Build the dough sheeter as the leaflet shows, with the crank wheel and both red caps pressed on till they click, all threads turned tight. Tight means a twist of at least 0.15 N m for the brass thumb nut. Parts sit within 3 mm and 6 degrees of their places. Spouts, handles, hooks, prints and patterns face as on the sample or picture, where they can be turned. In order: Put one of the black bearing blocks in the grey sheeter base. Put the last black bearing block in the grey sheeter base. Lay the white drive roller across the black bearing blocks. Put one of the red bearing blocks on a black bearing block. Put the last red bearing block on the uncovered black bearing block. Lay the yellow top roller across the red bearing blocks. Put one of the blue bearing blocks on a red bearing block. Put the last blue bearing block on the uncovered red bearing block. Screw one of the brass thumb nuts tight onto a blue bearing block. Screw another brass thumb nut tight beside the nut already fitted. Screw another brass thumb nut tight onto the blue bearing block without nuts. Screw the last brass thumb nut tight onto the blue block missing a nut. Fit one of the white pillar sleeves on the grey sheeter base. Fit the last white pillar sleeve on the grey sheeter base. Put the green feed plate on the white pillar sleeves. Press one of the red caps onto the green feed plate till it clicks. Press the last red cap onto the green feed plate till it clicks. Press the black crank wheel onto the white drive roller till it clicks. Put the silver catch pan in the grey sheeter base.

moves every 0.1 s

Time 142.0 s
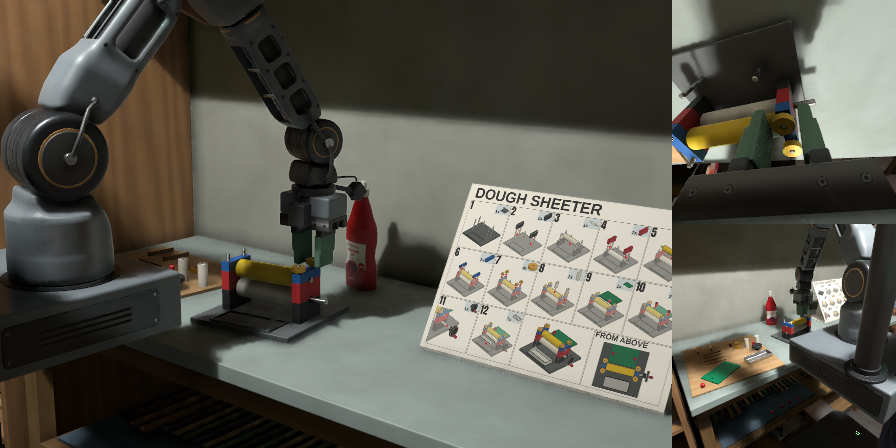C512 R492594608500600501588500453030e446479577

R500500501500448500500
R500500500500448500500
R500500500500448500500
R500500500500448500500
R500500500500448499500
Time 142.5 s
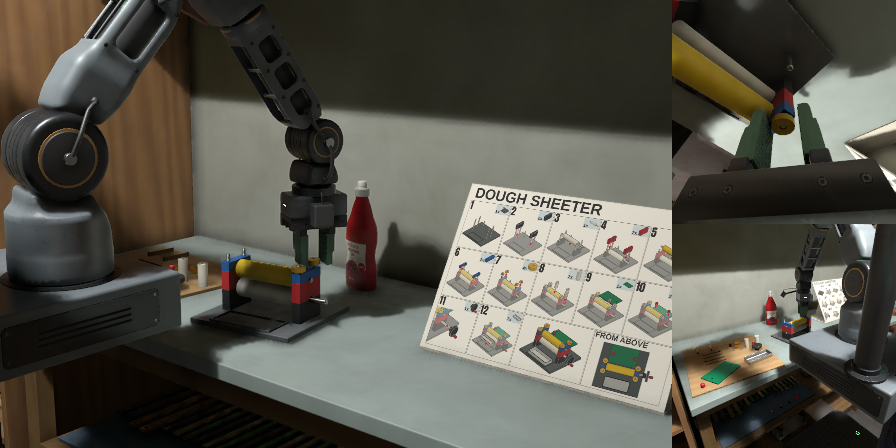C512 R492594608500600500589500546030e446479577

R500500500500448500500
R500500500500448500500
R501500500500448500500
R500500500500448500500
R500500500500448500500
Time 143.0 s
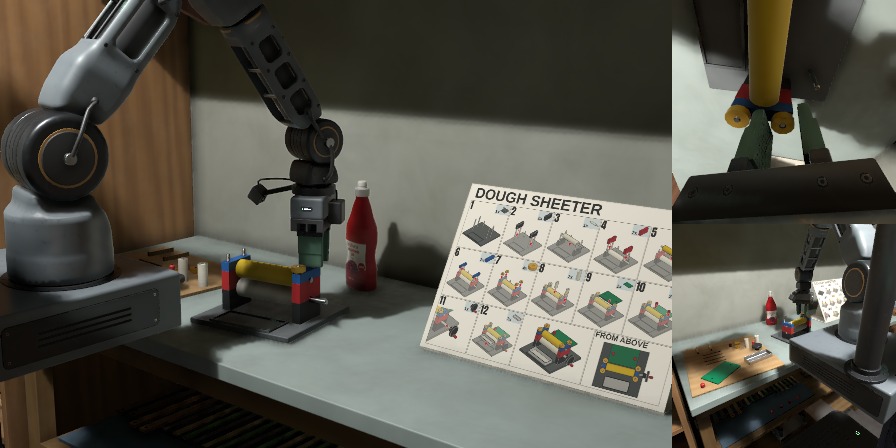C512 R492594608500600500511500599030e446479577

R500500500500448500500
R500500500500448500500
R500500501500448500500
R500500501500448500500
R500500500500448500500
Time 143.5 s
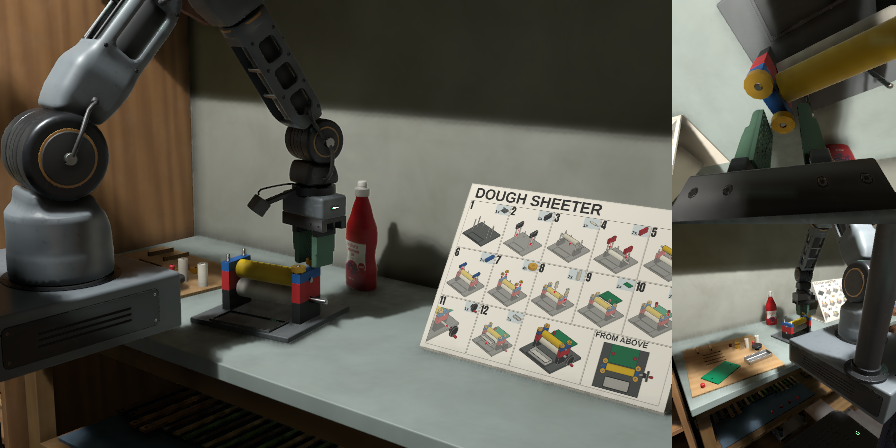C512 R492594609500600500424500565030e446479578

R500500499500448500500
R500500500500449500500
R500500500500448500500
R499500500500448500500
R499500499500448500500
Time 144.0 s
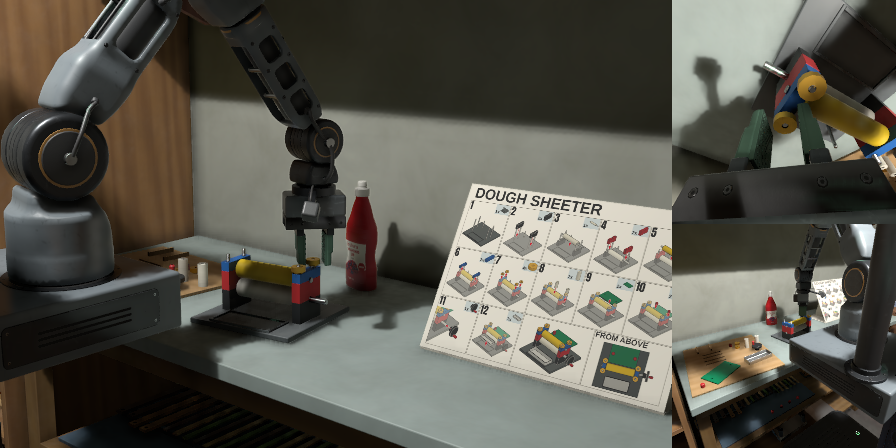C512 R492594608500600500403500474030e446479578

R500500499500451500500
R500500500500470500500
R500500500500489500500
hold
R500500500501500500485
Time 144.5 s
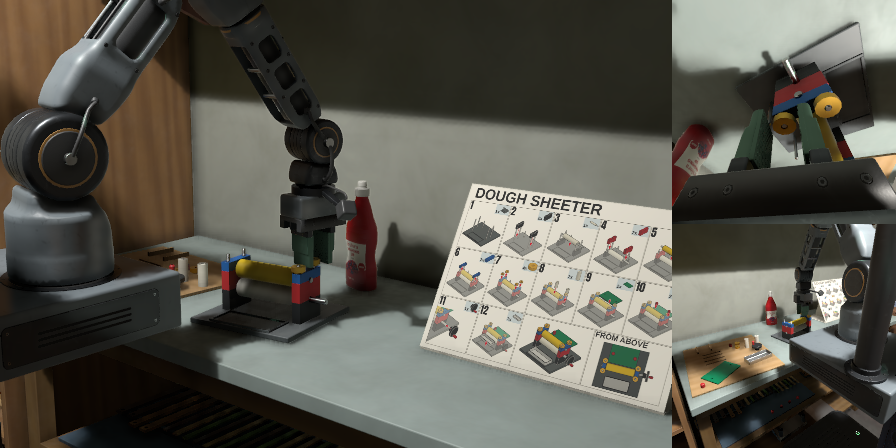C512 R492594608500600500426500433030e446479578

hold
R500500500500501500500
hold
hold
hold
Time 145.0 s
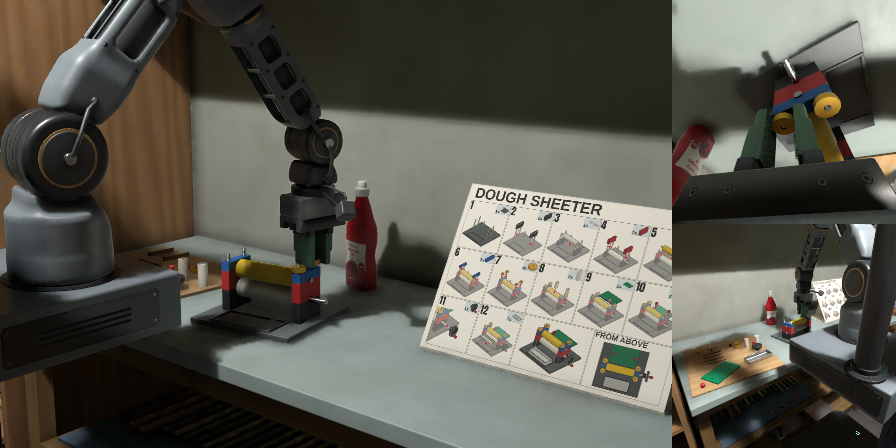C512 R491595608500600500426500433022e446479577

R500500500500503500492
R500500500500521500500
R501500500500541500500
R501500500500551500500
R501500500500552500500
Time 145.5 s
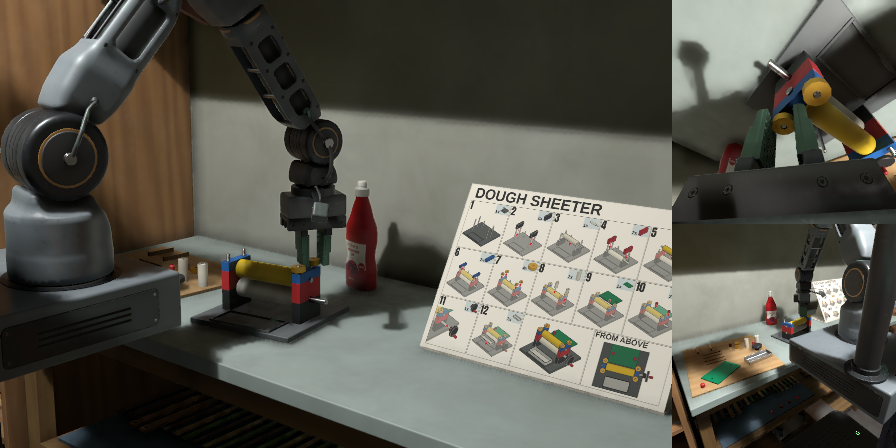C512 R492595608500600501402500478022e446479577

R501500500500552500500
R500500500500552500500
R500500500500552501500
R500500500500552501500
R500500500500552501500
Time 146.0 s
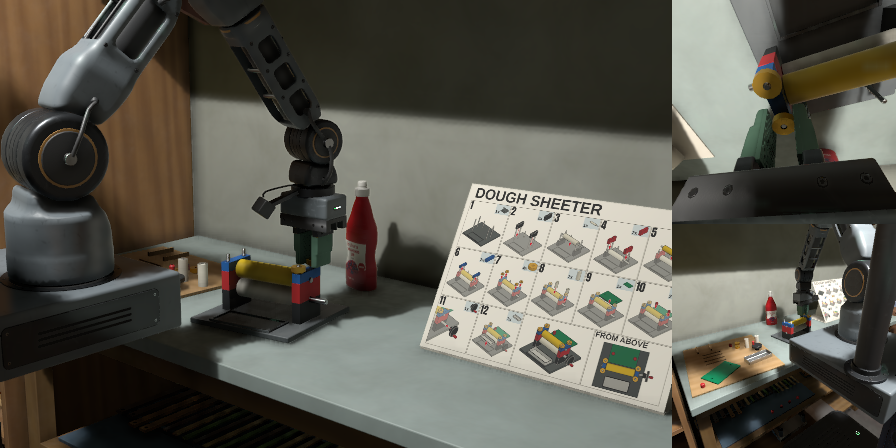C512 R492595608500600500427500568022e446479577

R500500500500552500500
R500500500500552500500
R500500500500552500500
R500500500500552501500
R500500500500552501500
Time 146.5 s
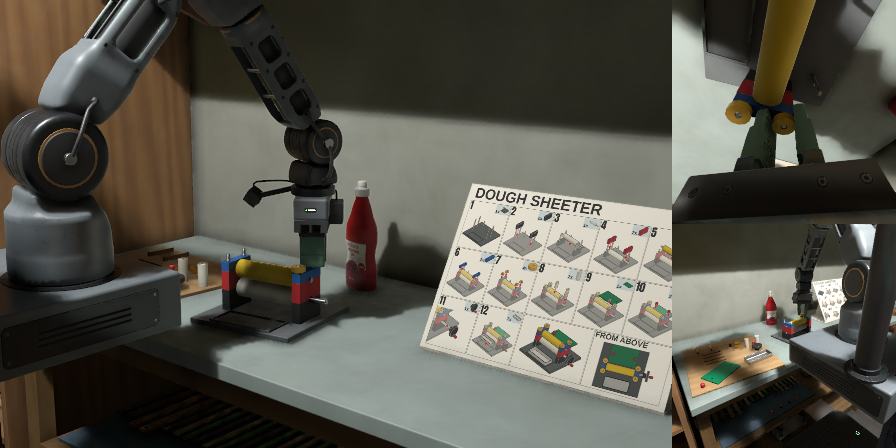C512 R492595608500600500515500599022e446479577

R500500500500552500500
R500500500500552500500
R500500500500552500500
R500500500500552500500
R500500500500552500500
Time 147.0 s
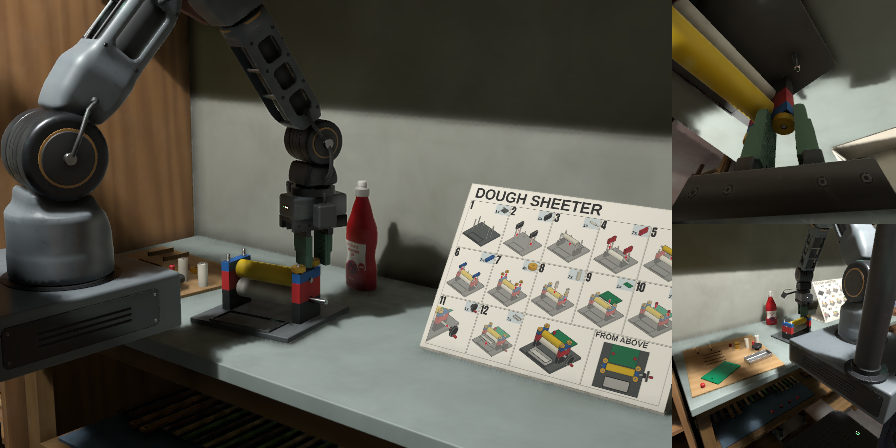C512 R492595608500600500586499551022e446479577

R500500500500552500500
R500500500500552501500
R500500500500552501500
R500500500500552500500
R500500500500549500500
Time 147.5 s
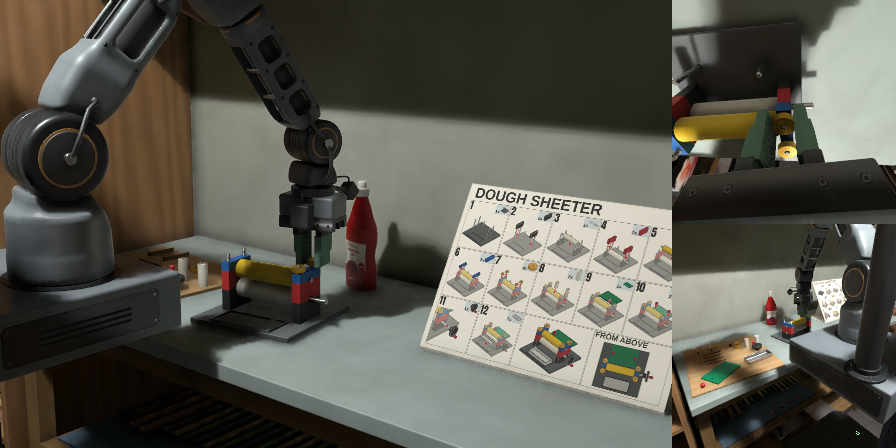C512 R491595608500600500586500449022e446479577

R500500500500531500500
hold
hold
hold
R500500500500500500510
R501500500500500500508
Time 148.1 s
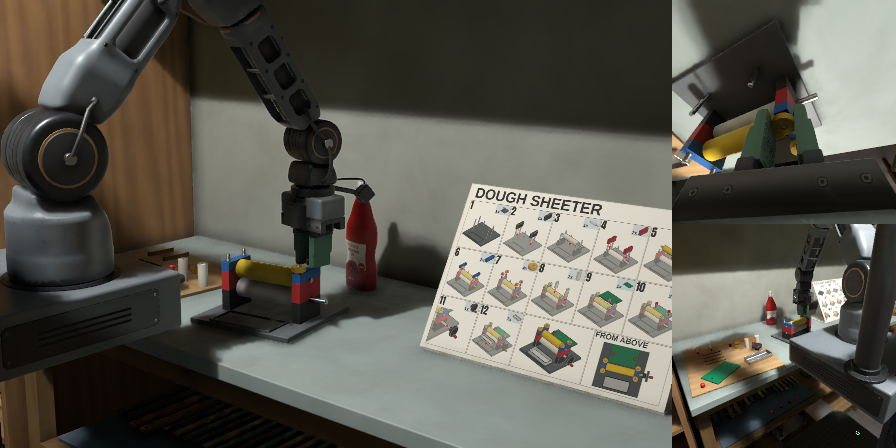C512 R491595608501600500569500428022e446479577

hold
hold
hold
hold
R500500500500488500500
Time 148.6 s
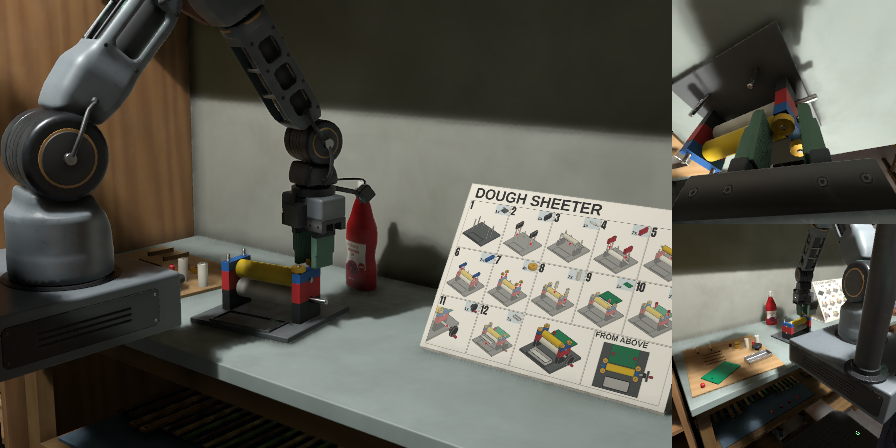C512 R492595608501600500571500429030e446479577

R500500501500468500500
R500499501500453500500
R500499500500449500500
R500500500500448500500
R500500500500448500500
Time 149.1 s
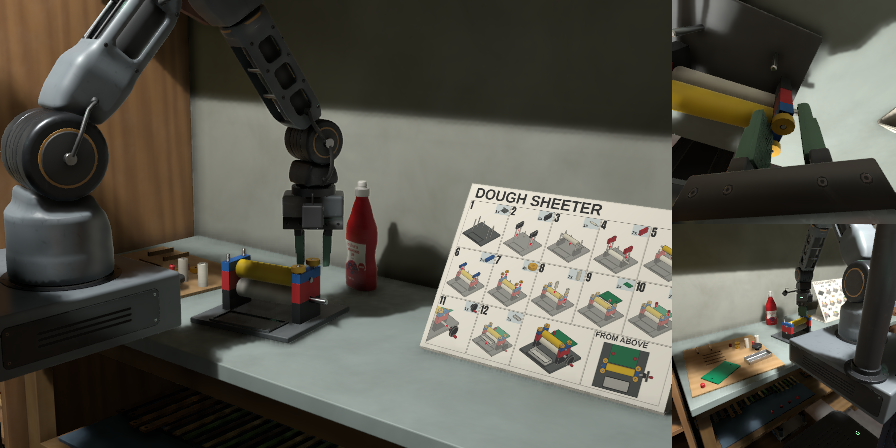C512 R492595608500600500600500509030e446479577

R500500500500448500500
R500500500500448500500
R500500500500448500500
R500500500500448500500
R500500500500448500500
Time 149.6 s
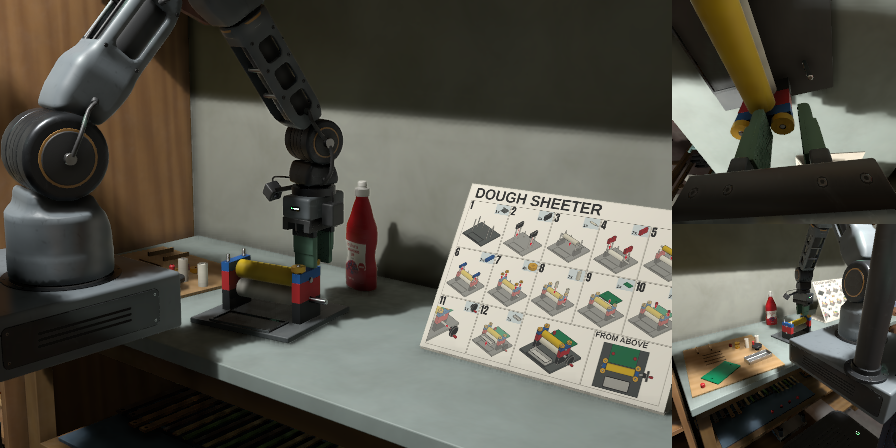C512 R492595608500600500548500588030e446479577

R500500500500448500500
R500500500500448500500
R500500500500448500500
R500500500500448500500
R500500500500448500500
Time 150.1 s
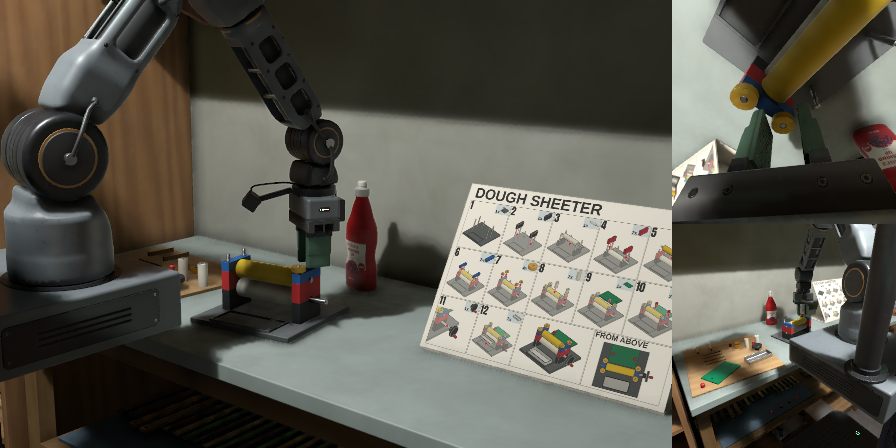C512 R492595608500600500455500589030e447479578

R500500500500448500500
R500500500500448500500
R500500500500448500500
R500500500500448500500
R500500500500448500500
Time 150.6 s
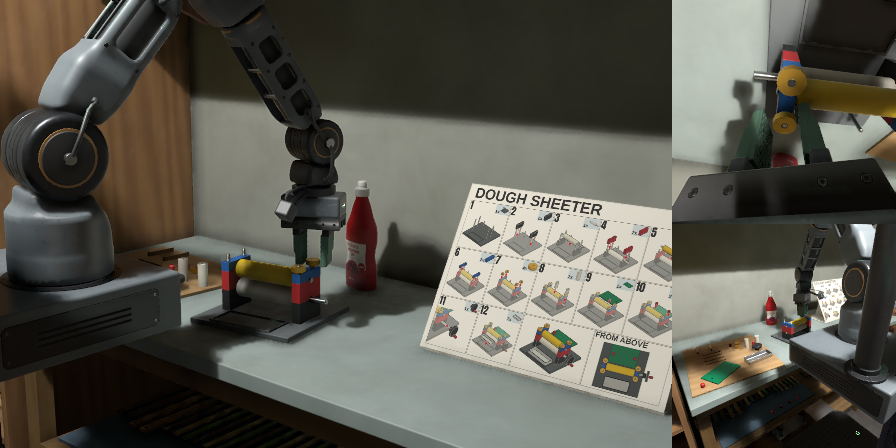C512 R492595608500600500401500512030e447479578

R500500500500448500500
R499500500501448500500
R499500500501448500500
R500500499500460500500
R500500500500481499500
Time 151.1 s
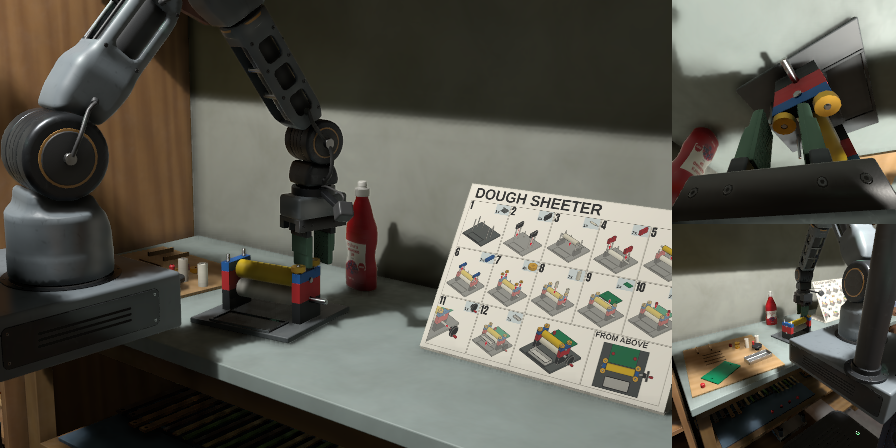C512 R492595608500600500425500434030e447479577

R500500500500495500500
hold
R501500500500500500485
hold
hold
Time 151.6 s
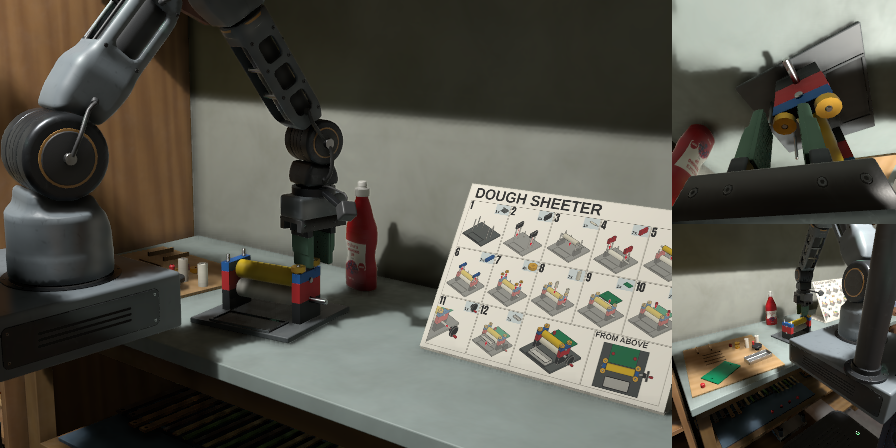C512 R492595608500600500426500433026e447479577

hold
hold
hold
R500500500500512500492
R500500500500533500500
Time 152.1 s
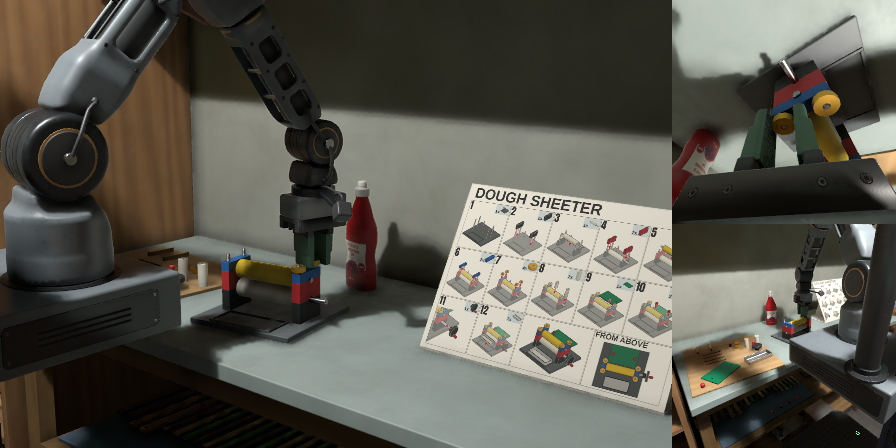C512 R492595608500600500417500444022e447479577

R500500501500547500500
R501500501500551500500
R501500501500552500500
R501500500500552500500
R501500500500552500500
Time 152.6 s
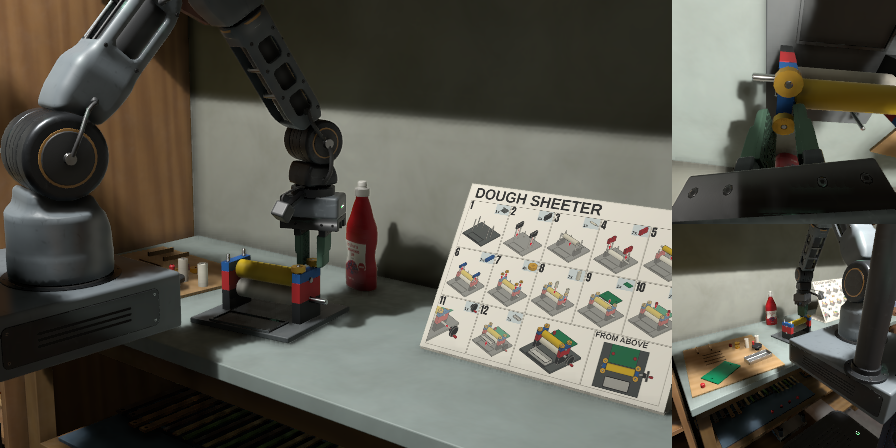C512 R492595608500600500406500535022e446479577

R501500500500552500500
R501500501500552500500
R501500501500552501500
R501500500500552501500
R501500500500552500500
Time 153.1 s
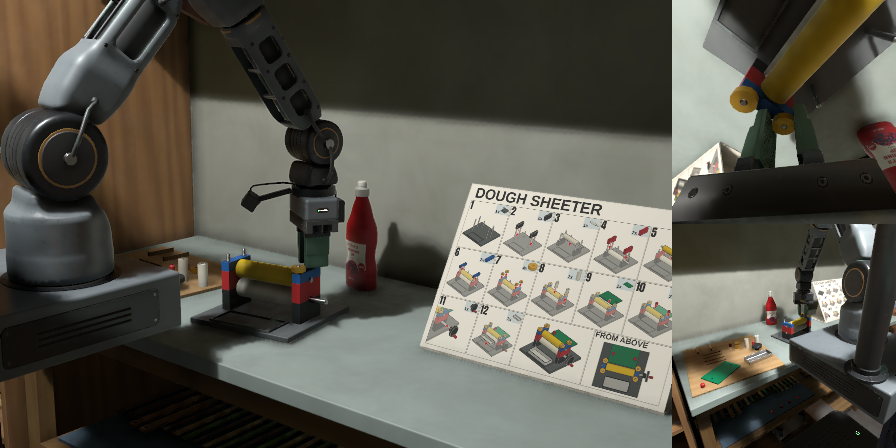C512 R492595608500600500477500597022e447479577

R501500500500552500500
R501500500500552500500
R501500500500552500500
R501500500500552500500
R501500500500552500500
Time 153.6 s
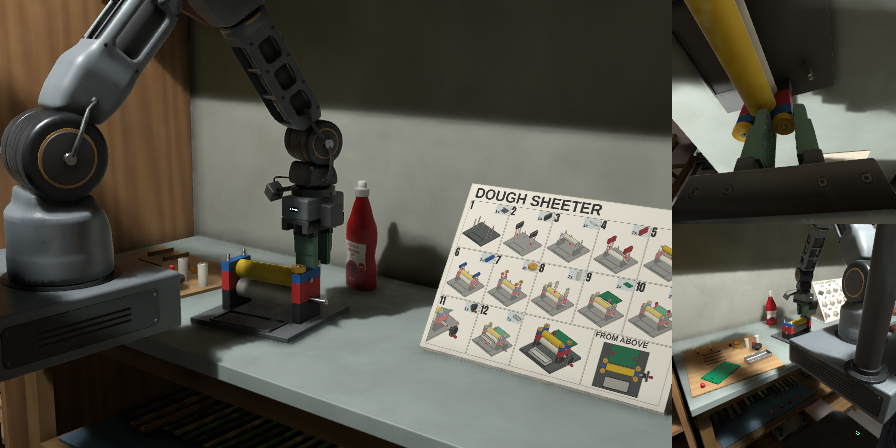C512 R492595608500600501567499574022e447479577

R500500500500552500500
R500500500500552500500
R500500500500552500500
R500500500500552501500
R500500500500552501500
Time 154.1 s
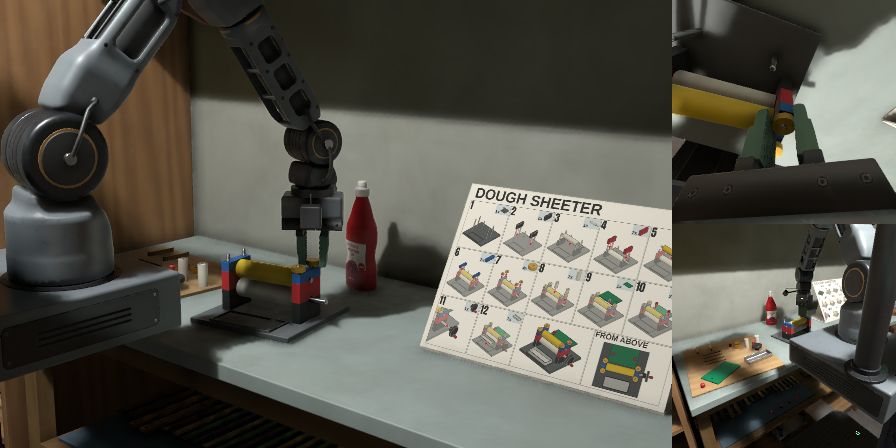C512 R492595608500600501599500486022e446479577

R500500500500552501500
R500500500500552500500
R500500500500540500510
R500500500500520500508
hold
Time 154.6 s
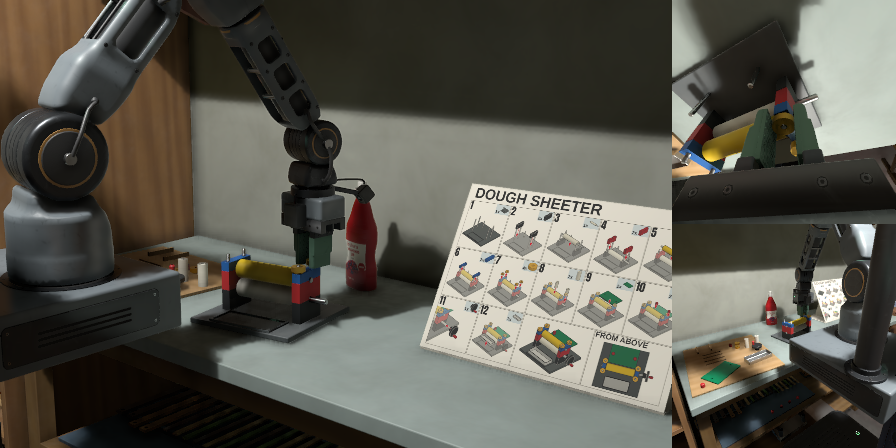C512 R492595608501600500569500428023e446479577

hold
hold
hold
R500500500500488500500
R501500500500468500500
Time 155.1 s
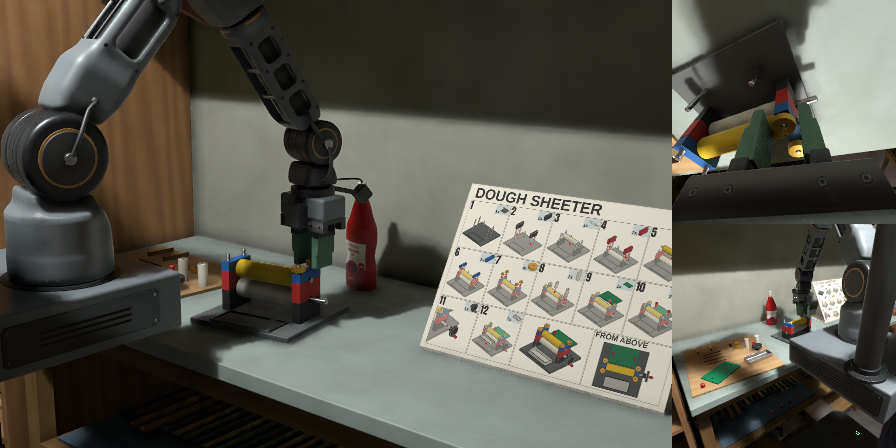C512 R492595608501600500578500438030e446479577

R501500501500453500500
R500500501500448500500
R500500500500448500500
R500500500500448500500
R500500500500448500500
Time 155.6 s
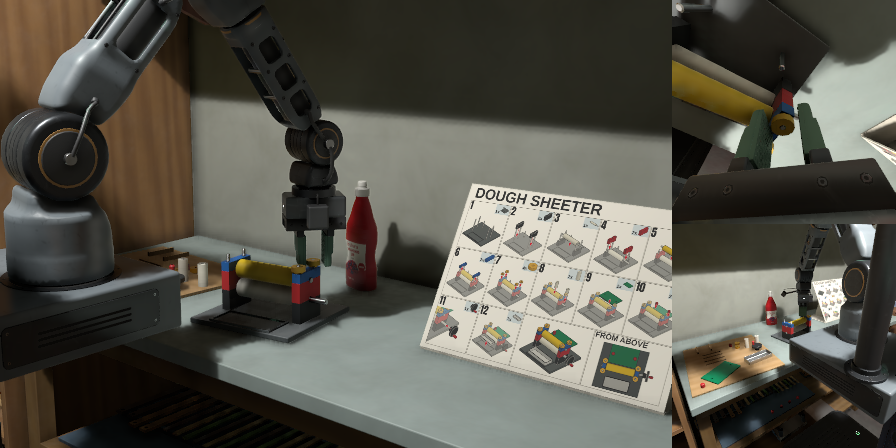C512 R492595608500600500596500529030e447479578

R500500500500448500500
R500500500500448500500
R500500500500448500500
R500500500500448500500
R500499500500448500500
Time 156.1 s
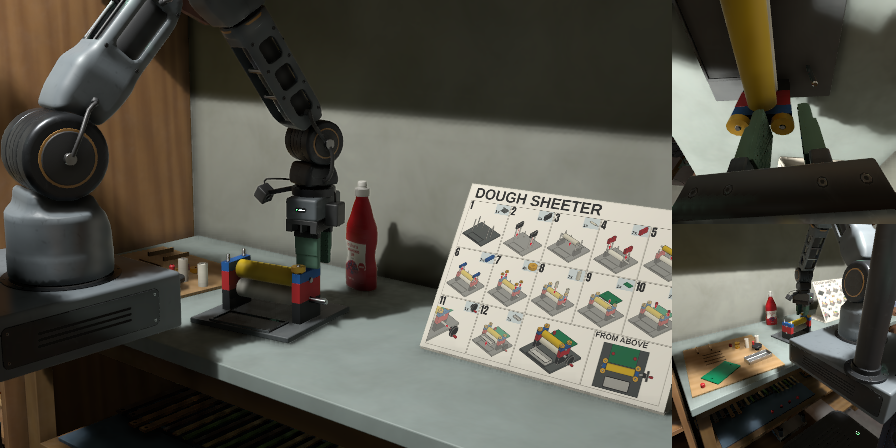C512 R492595608500600500530500595030e447479578

R500500500500449500500
R500500500500448500500
R500500500500448500500
R500500500500448500500
R500500500500448500500
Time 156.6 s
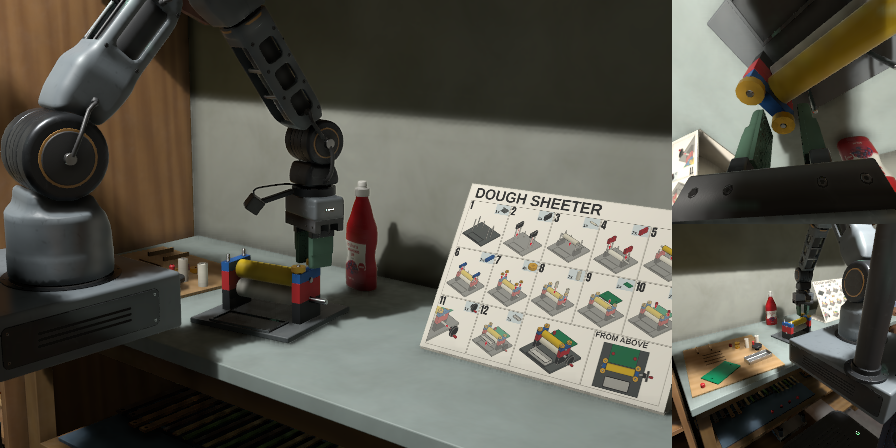C512 R492595608500600500438500579030e447479578

R500500500501448500500
R500500500501448500500
R500500500500448500500
R500500500500448499500
R500500500500448499500
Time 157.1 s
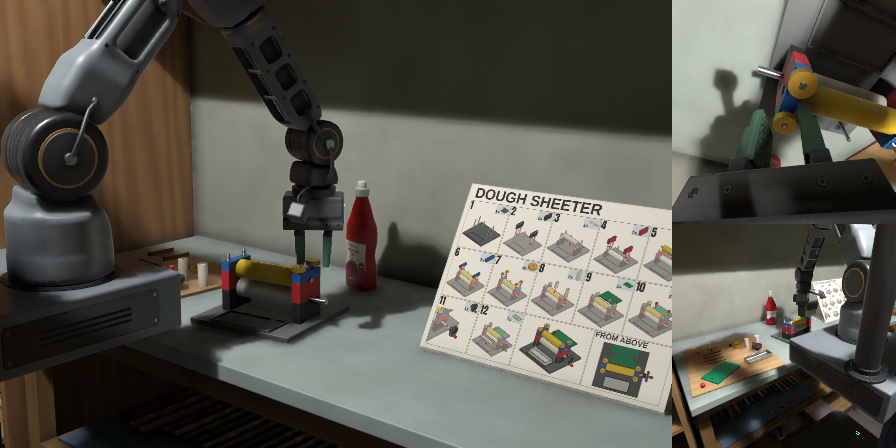C512 R492595608500600500400500493030e447479578

R499500500500448500500
R500500500500448500500
R500500499500460500500
R500499499500480500500
hold
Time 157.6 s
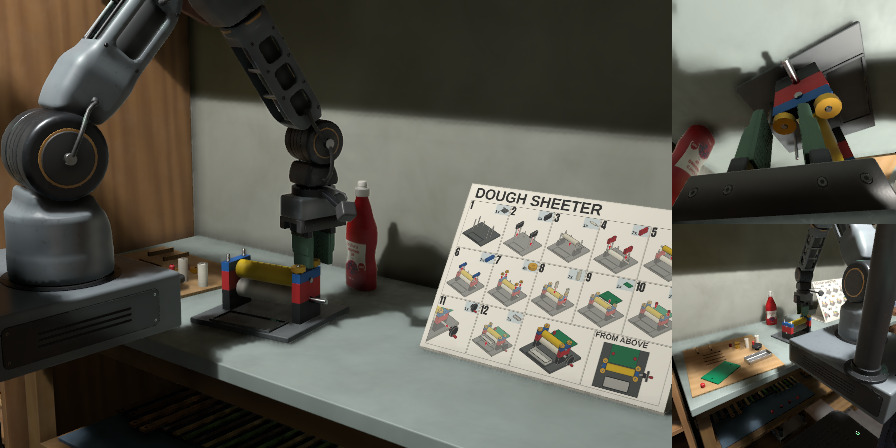C512 R492595608500600500426500433030e447479577

R500500500
R500500500500501500485
hold
hold
hold
